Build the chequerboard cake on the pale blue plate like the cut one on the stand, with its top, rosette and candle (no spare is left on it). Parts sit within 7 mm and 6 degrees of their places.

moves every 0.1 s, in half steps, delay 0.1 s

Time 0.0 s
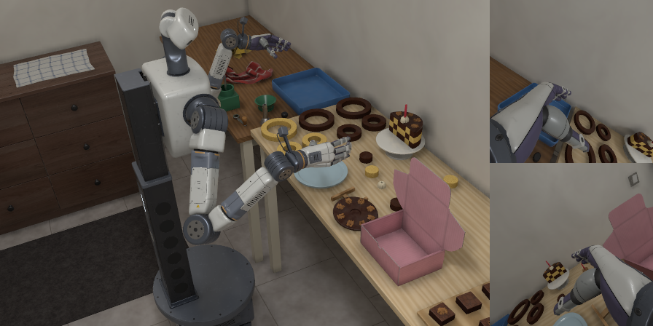C536 R542753620539528588592480466096t515488623i521606624m504606625r487607622l472604602e435795571 L511746785579542454449501414096t515512623i521394624m504394625r487393622l472396602e422799773

hold
R500496500 L500496500
R500486500e500488500 L500488500e500488500
R500474500e500472500 L500474500e498474500
R500462500e500460500 L500462500e500460500
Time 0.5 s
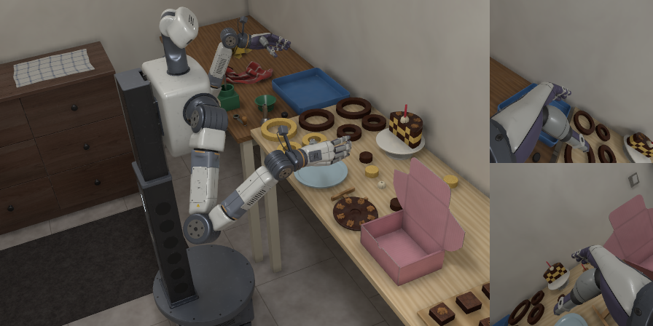C536 R542751620539528588592480466096t515488623i521606624m504606625r487607622l472604602e436794571 L512744785579542454449501414096t515512623i521394624m504394625r487393622l472396602e422798773

R500452500e504456498 L500452500e504454504
R500448500e506454498 L500448500e506452504
R500450500e504454498 L500450500e504452504
R500454500e500456500 L500454500e500456502
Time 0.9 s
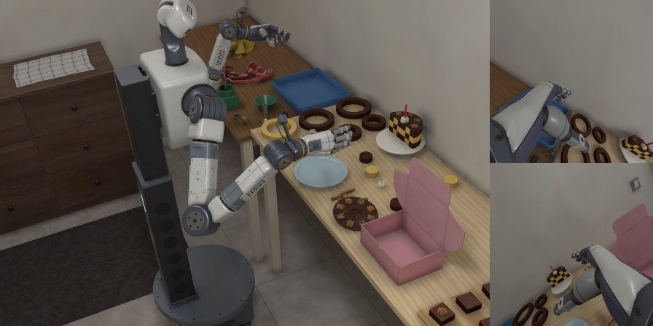C536 R542741620539528588592480466096t515488623i521606624m504606625r487607622l472604602e436785571 L511734785578542454449501414096t515512623i521394624m504394625r487393622l472396602e423789774

R500456500e500456500 L500456500e500456500
R500458500e498456500 L500458500e500458498
R500458500e498456500 L500458500e500458498
R500458500e498458502 L500458500e498458500
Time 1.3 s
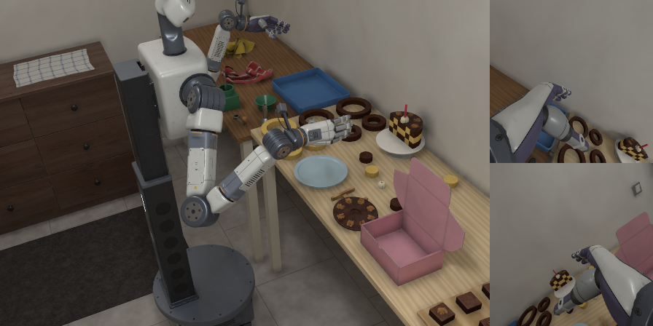C536 R542730620539528588592480466096t515488623i521606624m504606625r487607622l472604602e436773570 L511723785578542454449501414096t515512623i521394624m504394625r487393622l472396602e423777774

R500456500e500458500 L500456500e500456502
R500458500e500458500 L500458500e500458500
R500458500e500458500 L500458500e500458500
R500462500e498460502 L500460500e498460498
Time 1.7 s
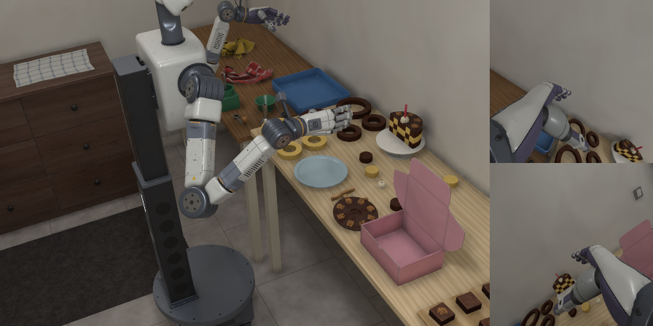C536 R542722620539528588592480466096t515488623i521606624m504606625r487607622l472604602e437767570 L511715785578542454449501414096t515512623i521394624m504394625r487393622l472396602e423770774

R500460500e498458502 L500460500e498460498
R500462500e496458502 L500462500e496460496
R500470500e492460504 L500470500e492464492
R500482500e492474504 L500482500e494478494
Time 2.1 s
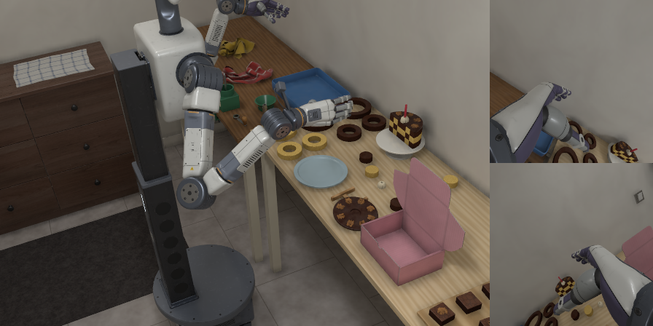C536 R542714620539528588592480466096t515488623i521606624m504606625r487607622l472604602e436758571 L511707785579542454449501414096t515512623i521394624m504394625r487393622l472396602e423762774

hold
hold
hold
hold
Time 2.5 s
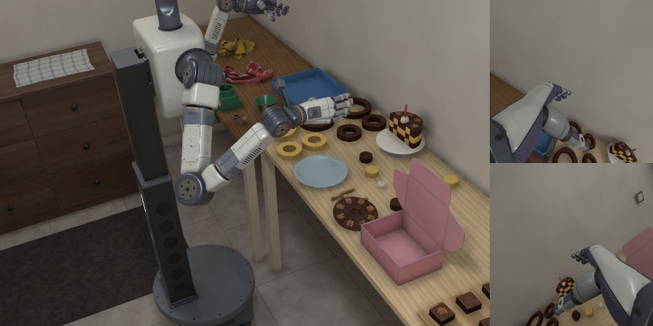C536 R542713620539528588592480466096t515488623i521606624m504606625r487607622l472604602e435755571 L511706785579542454449501414096t515512623i521394624m504394625r487393622l472396602e422759773

hold
hold
B500495498
B500485493
B500474488
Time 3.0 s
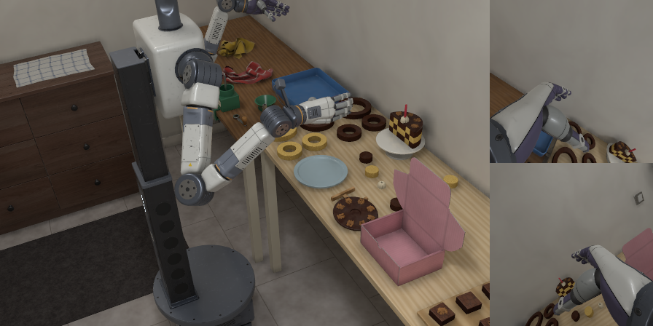C536 R542712619539528588592480465096t515488623i521606624m504606625r487607622l472604602e435755571 L512706784578542454449501414096t515512623i521394624m504394625r487393622l472396602e422759773

B500463483
B500453478
B501445474
B503439472
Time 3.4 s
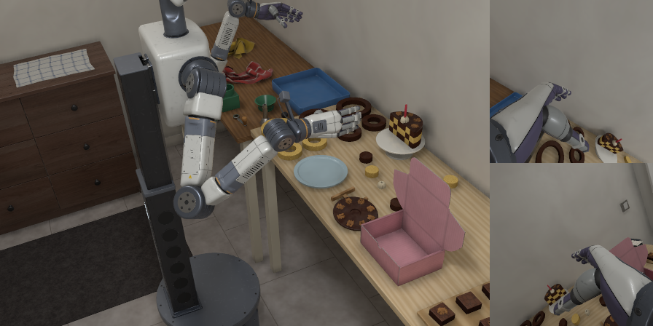C536 R546713591545528585589480459096t515488623i521606624m504606625r487607622l472604602e436755549 L527706757575542449443501418096t515512623i521394624m504394625r487393622l472396602e437759752

B505436470
B506434469
B507434469
B508436470
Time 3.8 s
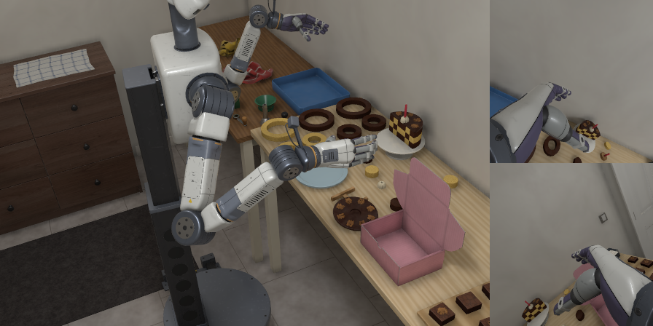C536 R551713553553528580585480451096t515488623i521606624m504606625r487607622l472604602e438755522 L548706720570542442436501423096t515512623i521394624m504394625r487393622l472396602e458759723

B509441472
B510447475
B509455478
B508465483
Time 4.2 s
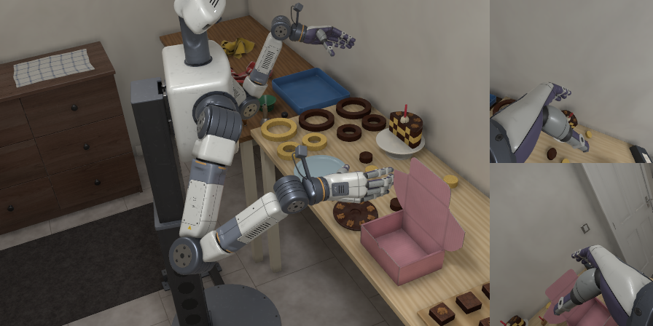C536 R554713523558528577581480446096t515488623i521606624m504606625r487607622l472604602e439755504 L563705691566542438431501428096t515512623i521394624m504394625r487393622l472396602e471759704

B506475488
B503486493
hold
hold
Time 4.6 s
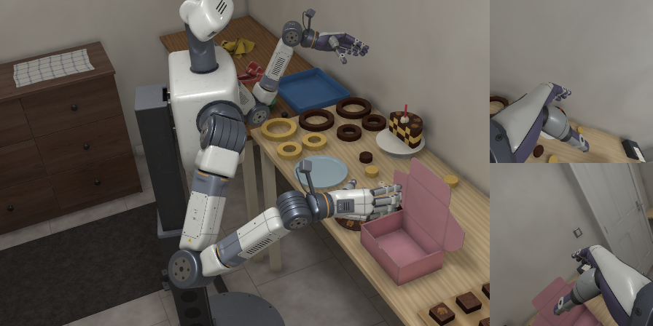C536 R555713510560528575580480443096t515488623i521606624m504606625r487607622l472604602e440755493 L569705677564542436429501430096t515512623i521394624m504394625r487393622l472396602e479759691

hold
hold
hold
hold
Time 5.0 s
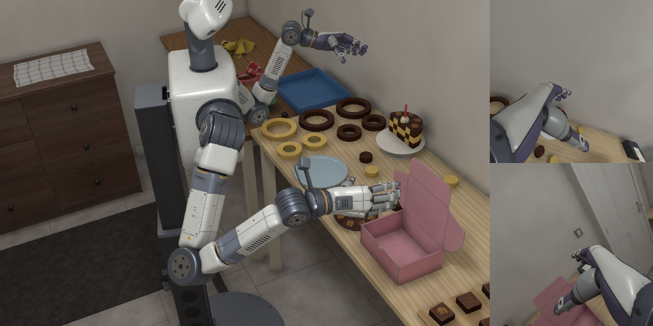C536 R555713512560528575580480443096t515488623i521606624m504606625r487607622l472604602e440755493 L569706679564542435429501430096t515512623i521394624m504394625r487393622l472396602e479759691

Li499500500m500504500
Li498500500m500524497r500516501l500505502
Li496500500m501550480r500543492l502529507
Li495500500m502554456r502562465l506558491
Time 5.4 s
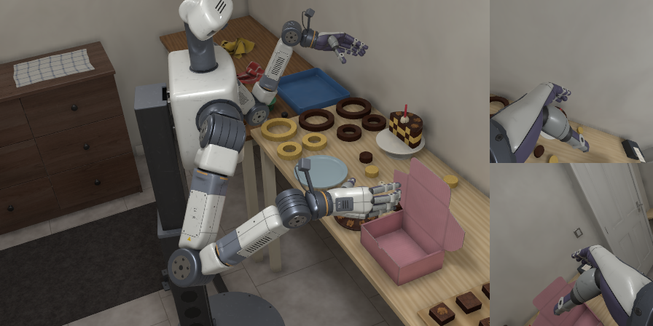C536 R555713512560528575580480443096t515488623i521606624m504606625r487607622l472604602e440755493 L569706679564542435429501430089t515512623i519394624m504422620r487414622l472406606e479759691

Lm502533457r503547448l507558463
Lm501512474l505532455
Ll501507468
Lm500501495l500500490
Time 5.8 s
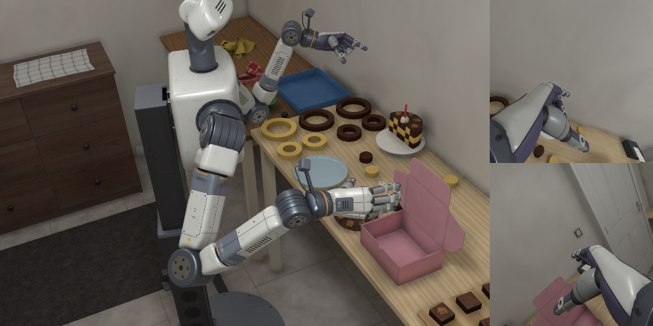C536 R555713511560528575580480443096t515488623i521606624m504606625r487607622l472604602e440755493 L569706679564542435429501430071t515512623i515396624m506456579r490460572l479462568e479759691

L500502502t500497501i500503501r500499496l500499495
L494512510502498502500t500488501i500512501r500499496
L487528520504496504500t500489501i500512501
L475552537506492506500t500488500i500511499
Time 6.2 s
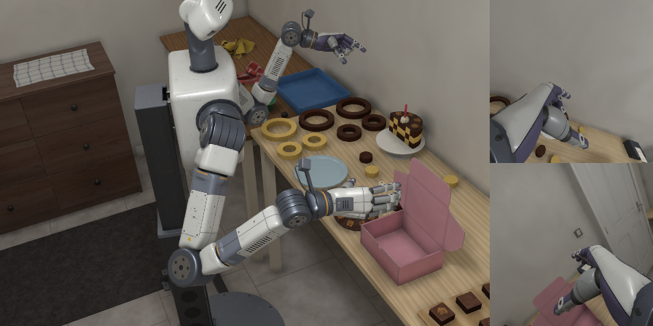C536 R555713511560528575580480443096t515488623i521606624m504606625r487607622l472604602e440755493 L568709681564544437430501429056t515502625i515407626m506456574r490460566l478461560e477760692

L468572549510490508500t500489500i500510500
L466586555514488510500t500488500i500511500
L466588555514486512500t500487500i500512500
L468592553516482513500t500489500i500511500
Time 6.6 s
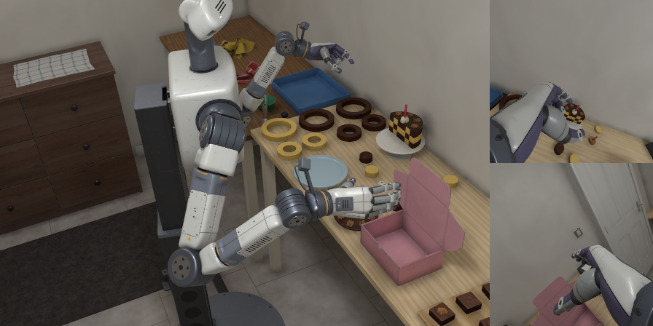C536 R555713512560528575580480443096t515488623i521606624m504606625r487607622l472604602e440755493 L561725692566553447436503424035t515489624i515421626m506456574r490460566l478461560e460765690

L470594549518482513500t500490500i500505500
L470596547519482515500t500501500
L470594547519480515500t500489498i501515497m500500498r500500498l501500499
L470596547519480515500t500499500i500502500m500501500r499500500l501500500
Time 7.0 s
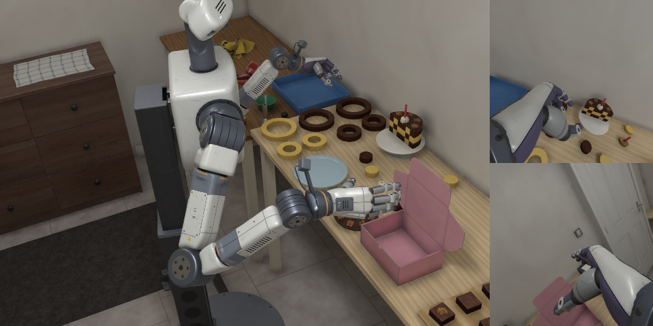C536 R555713512560528575580480443096t515488623i521606624m504606625r487607622l472604602e440755493 L555743702566564461444507417026t515482624i515426626m506456574r490460566l478461560e449767687

L472596545519480515500t501484497i501514497m500500499r500500499l500500499
L474596545521480515500t500502501i499494501m500500501r500500501l500500501
L474596545521480515500
L472598547519482515500
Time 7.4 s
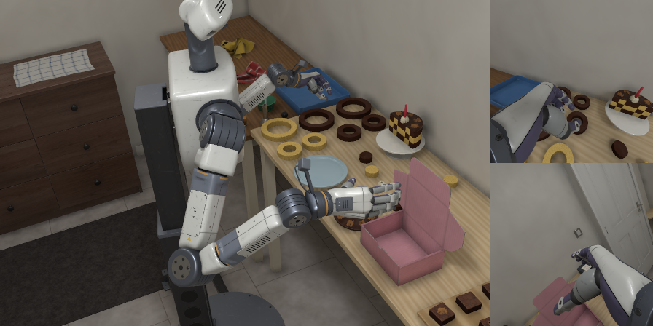C536 R555713512560528575580480443096t515488623i521606624m504606625r487607622l472604602e440755493 L549764712563575480456513411014t516474624i516434625m506456574r490460566l479461559e438769679

L472596547517482515500e477504467
L470596549516482513500e481504469
L470594551516484511500e483502479
L468590555514486512500e486500488
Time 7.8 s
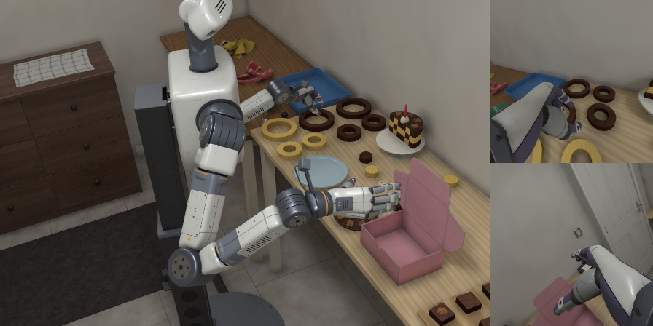C536 R555713512560528575580480443096t515488623i521606624m504606625r487607622l472604602e440755493 L543784723556583497465520408021t515478625i515428625m506456574r490460566l479461560e433770672

L468584555512486510500e492500490
L470568549508490508500
L475548539506494504500
L485524525
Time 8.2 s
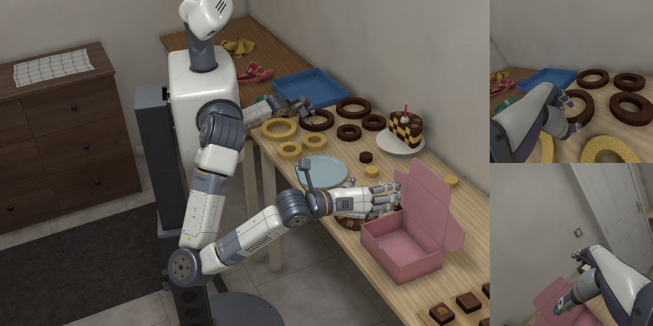C536 R555713512560528575580480443096t515488623i521606624m504606625r487607622l472604602e440755493 L536800734550586508471525408021t515478625i515428625m506456574r490460566l479461560e430770671

L494508510
hold
hold
hold
L506508496
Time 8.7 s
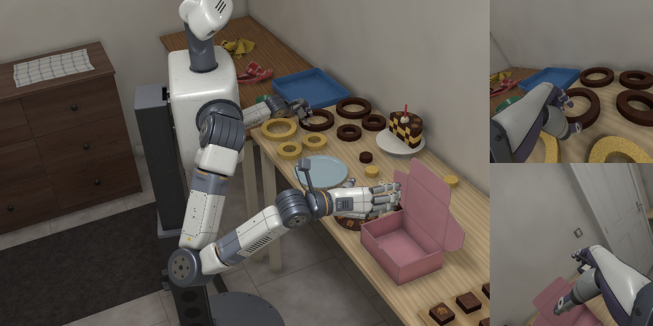C536 R555713512560528575580480443096t515488623i521606624m504606625r487607622l472604602e440755493 L535802736550586509472526408021t515478625i515428625m506456574r490460566l479461560e430770671

L512518494
L516528493e510502504
L514536496e506498514
L510534496
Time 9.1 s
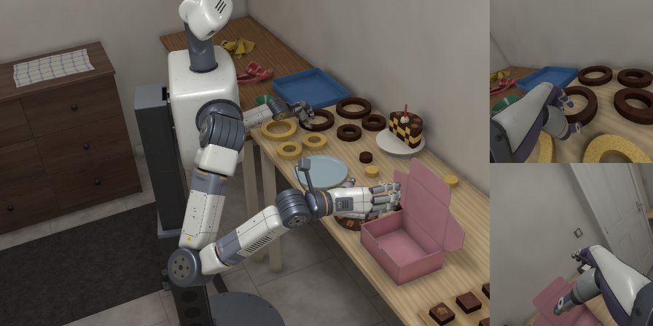C536 R555713512560528575580480443096t515488623i521606624m504606625r487607622l472604602e440755493 L537805735550586509472526408021t515478625i515428625m506456574r490460566l479461560e432771670

L504528498
L502514498
hold
Lt499501500
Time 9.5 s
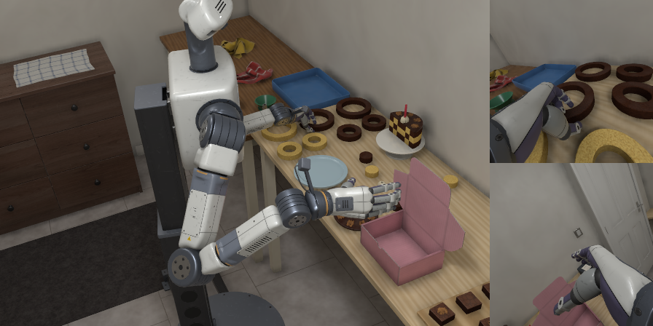C536 R555713511560528575580480443096t515488623i521606624m504606625r487607622l472604602e440755493 L538811735550586509472526408020t516477624i515428625m506456574r490460566l479461560e433771671

hold
hold
L500504500t499495500i500505500
hold
Li500505500
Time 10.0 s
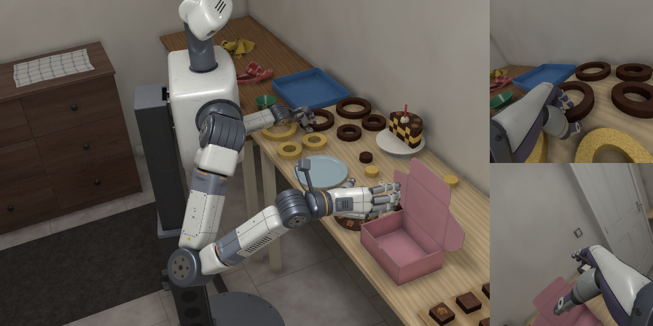C536 R555713511560528575580480443096t515488623i521606624m504606625r487607622l472604602e440755493 L539811735550586509472526408015t516474624i515432625m506456574r490460566l479461560e433771671

Lt499496500i500505500
Lt499496500i500505500
Lt499496500i500506500
Lt499498499i500504499l500500499
Lt500494498i501508497m500500498r500500498l500500498
Lt500491497i501510496m500500497r500500497l501500497
Lt500494498i501505498m500500497r500500497
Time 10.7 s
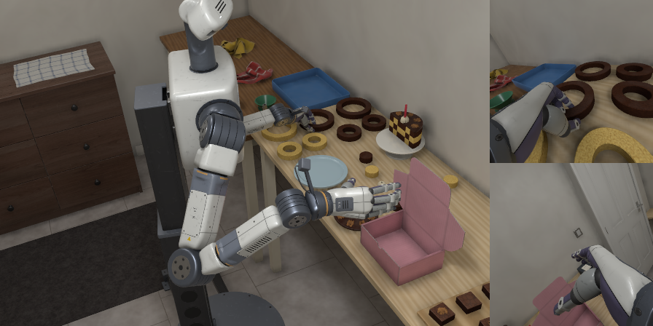C536 R555713512560528575580480443096t515488623i521606624m504606625r487607622l472604602e440755493 L539811735550586509472526408010t516471624i515436626m506456574r490460566l479461559e433771671

L500490500t500496499i501504499m500500497r500500497l501500497
L500474498m500500497r500500497
L499454484m500500497
L499440458m500500497r500499498l500499499e482498493
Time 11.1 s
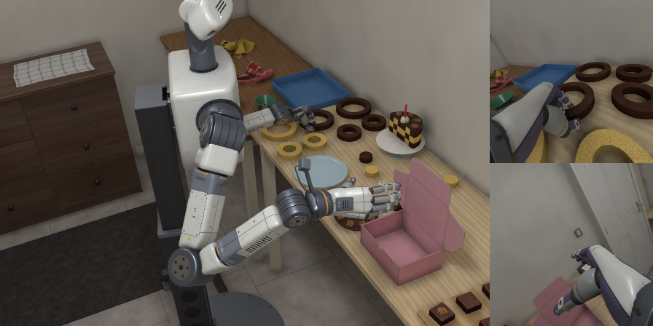C536 R555713512560528575580480443096t515488623i521606624m504606625r487607622l472604602e440755493 L538809735550586509472526408010t516471624i515435625m506456570r490460562l479461556e432771671

L496438430t499495499i500506499l500499499e470494497
L495450410t500494499i501507499m500500498r500499498l500499498e464492499
L494464398t499493499i501508498m500499498r500499498e466492493
L494478394t500492498i502510497m500499497r500499498l500499498e473494483
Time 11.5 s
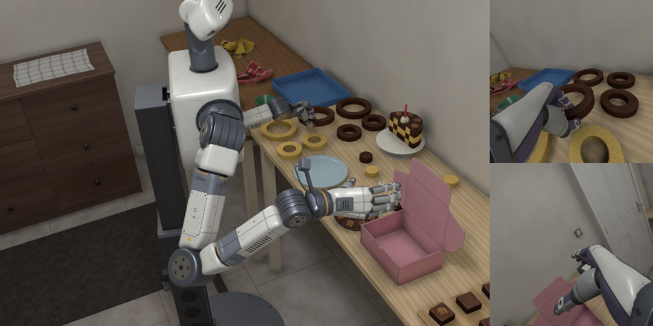C536 R555713512560528575580480443096t515488623i521606624m504606625r487607622l472604602e440755493 L538796719550586509472526408009t516470624i515435626m506456566r490459559l479459554e425769669

L494486392t500491498i502511497r499499498e478494489
L494492390t500490497m500500498r499499498l500499498e482494497
L494496390e490496498
L494500390i501510497r500499499e496500490
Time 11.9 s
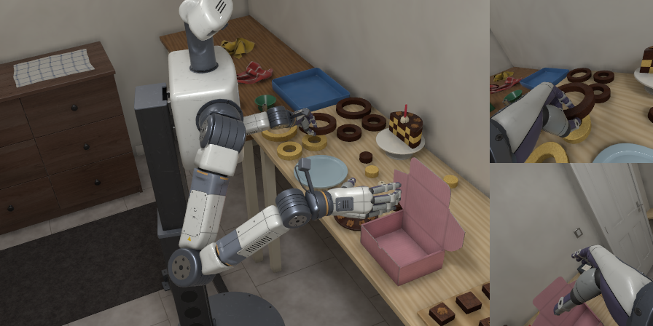C536 R555713512560528575580480443096t515488623i521606624m504606625r487607622l472604602e440755493 L536794699550586509472526408009t516470624i516436625m506455564r490458557l478458552e422768668

L494504390e504502490
L496508390e510504494
L496512392e520506505
L494518392e526508501
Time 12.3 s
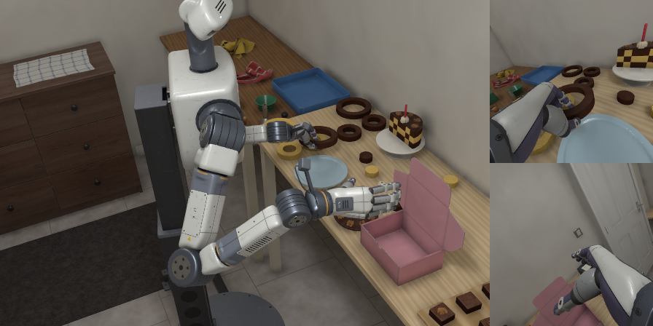C536 R555713512560528575580480443096t515488623i521606624m504606625r487607622l472604602e440755493 L535795673551586509472526408009t516469624i515436625m506455563r490457556l478458551e423769666

L494522398e530510497
L495526402e534512493
L495526418e538510501
L498524438e536508507
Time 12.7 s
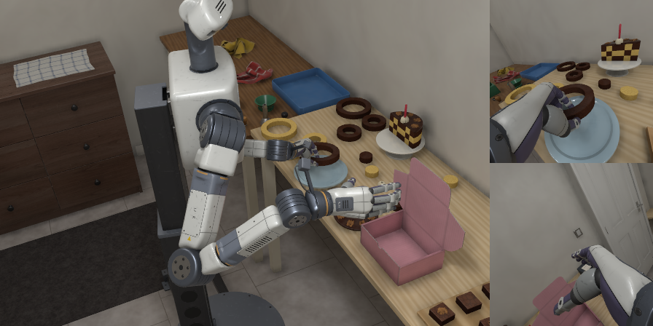C536 R555713512560528575580480443096t515488623i521606624m504606625r487607622l472604602e440755493 L534799655551586509472527408008t516469624i515436625m506455563r490457556l478458551e428771665

L499516466e526504509
L500508486
hold
hold
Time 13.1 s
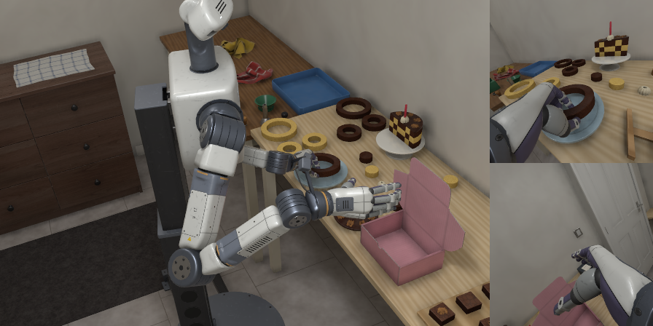C536 R555713512560528575580480443096t515488623i521606624m504606625r487607622l472604602e440755493 L533802646551586509472526408008t516469624i515436625m506455563r490457556l478458551e434772666

hold
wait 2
L498500502
hold
hold
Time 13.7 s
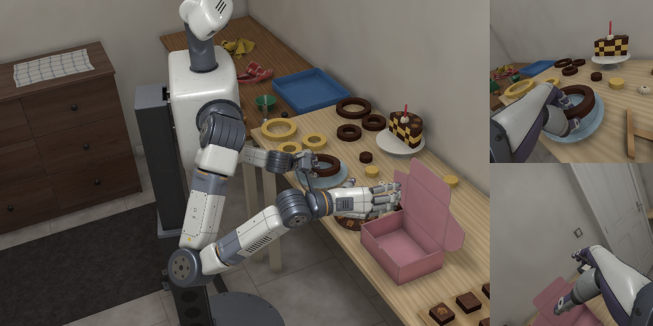C536 R555713512560528575580480443096t515488623i521606624m504606625r487607622l472604602e440755493 L533802646550586509472526408008t516469624i515437625m506455563r490457556l478458551e433772666

L500500500
hold
hold
L500508502
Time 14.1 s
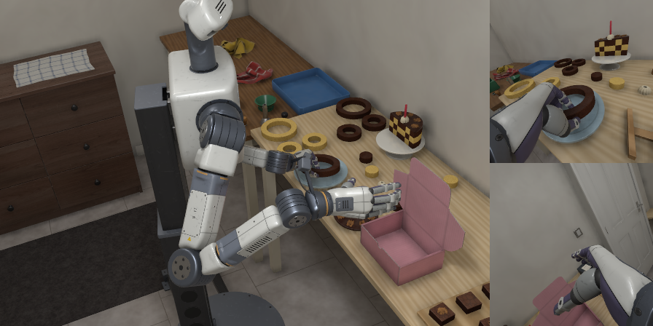C536 R555713512560528575580480443096t515488623i521606624m504606625r487607622l472604602e440755493 L533802646550586509472526408008t516469624i515437625m506455563r490457556l478458551e433772666

L502516502t499493498i502510497
L502522502
L502524500
L500524500
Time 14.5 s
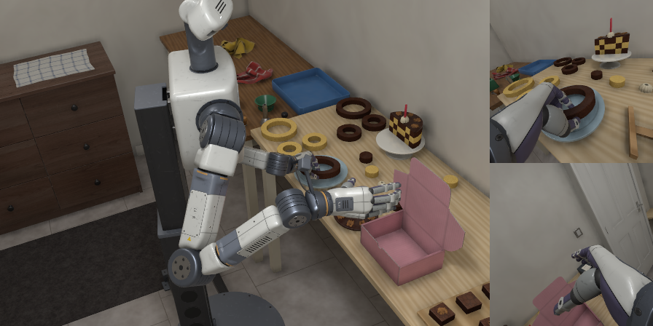C536 R555713512560528575580480443096t515488623i521606624m504606625r487607622l472604602e440755493 L533806646550586509472526408008t516469624i516437625m506455563r490457556l478458551e433772666

L498520500
Lt500491498i501510497
L500504500
hold
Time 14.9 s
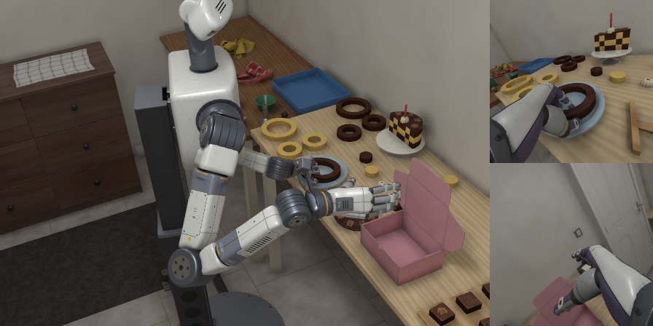C536 R555713512560528575580480443096t515488623i521606624m504606625r487607622l472604602e440755493 L533809646550586509472526408007t515469624i516438625m506455563r490457556l478458551e433772666

hold
L500500500t501493498i501507498
L500496500t500498499i500503499
L500488500t500501500i500499500
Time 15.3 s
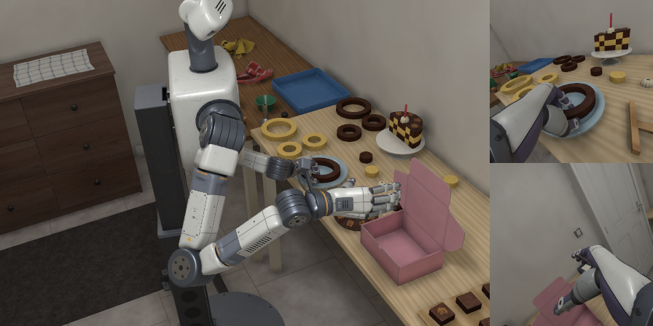C536 R555713512560528575580480443096t515488623i521606624m504606625r487607622l472604602e440755493 L533809646550586509472526408007t515469624i516438625m506455563r490457556l478458551e433772666

L500476500t500503500i500497500
L500460500t500503500i500497500e504500504
L500450500i500498500e506500504
L502454500t500502500m500500502r500501501l500501501
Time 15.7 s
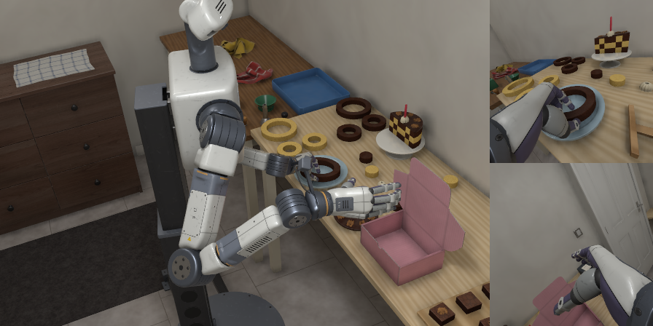C536 R555713512560528575580480443096t515488623i521606624m504606625r487607622l472604602e440755493 L533804646550586509472526408012t515472624i515435625m506455563r490457556l478458551e433772666

L500466500i500498500m500501506r500502504
L500482500t500502500m500500506l501502505
Li500498500m500500503r500502504l500501503
Lm500502504r500501505l501502504
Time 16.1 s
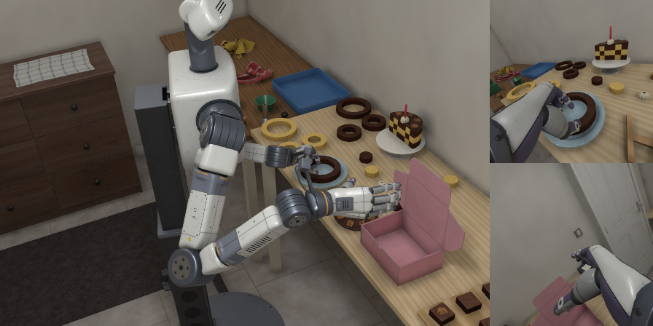C536 R555713512560528575580480443096t515488623i521606624m504606625r487607622l472604602e440755493 L533797646550586509472526408015t515474624i515432625m506456568r490459560l479460554e434772666

L500500500t500501501m500501504l501502503
Lm500500505r500499503l501501503
L496496506t500513500i499487500m500500502r500500502
L491490520498500500500t500525500i499475500m500499502
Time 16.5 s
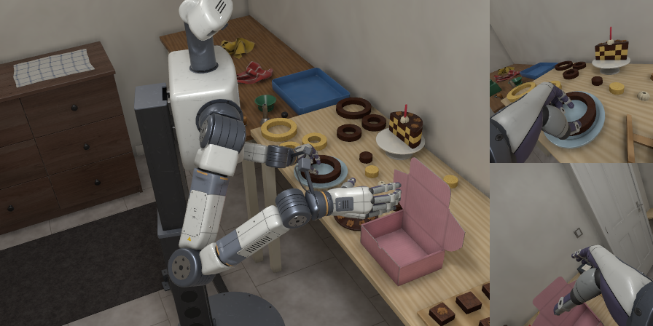C536 R555713512560528575580480443096t515488623i521606624m504606625r487607622l472604602e440755493 L533797646550586509472526408016t515475624i515431625m507457572r490460564l479462558e434772666

L479484541494496502500t501531499i500471500r500500501l500499501
L468484563492494502500t501525498i501479499
L461486579490492502500i501487498e456472560
L457490588488492500500t500506499l500500501e450464570
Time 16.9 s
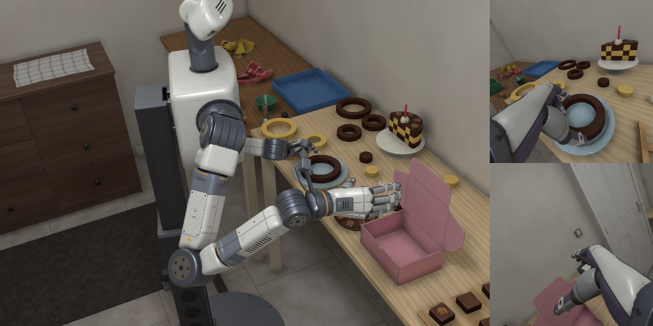C536 R555713511560528575580480443096t515488623i521606624m504606625r487607622l472604602e440755493 L528794656549587507474522406066t515508624i515399625m507456574r490460566l479461559e426768675

L455496590486490500500e446460566
L455502590486490502500e444454564
L455506588486490502500e448448562
L455514590486490502500e448442560
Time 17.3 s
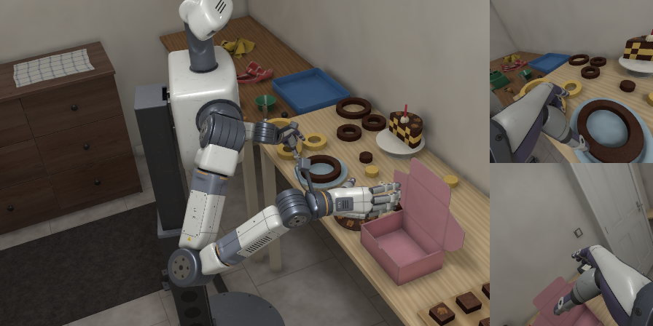C536 R555713512560528575580480443096t515488623i521606624m504606625r487607622l472604602e440755493 L520793673548588502479513403072t515512623i515394624m507456574r490460566l479461560e418761685

L457522586488490502500e452440552
L461530581490492502500e458442546
L466532567492494500500e467452533
L476528547496496500500e477468521
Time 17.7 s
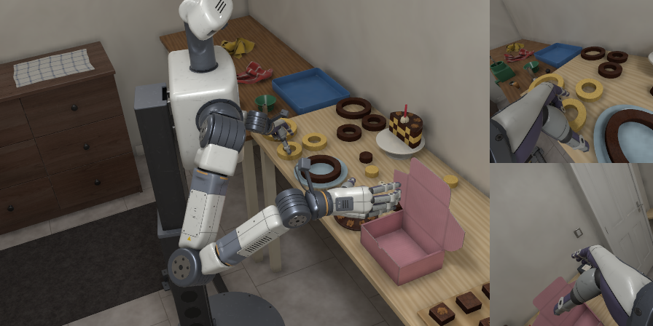C536 R555712512560528575580480443096t515488623i521606624m504606625r487607622l472604602e440755493 L511798690547588497485504401072t515512623i515394624m507456574r490460566l479461560e408749697

L485518527
L494508510
hold
L500502500
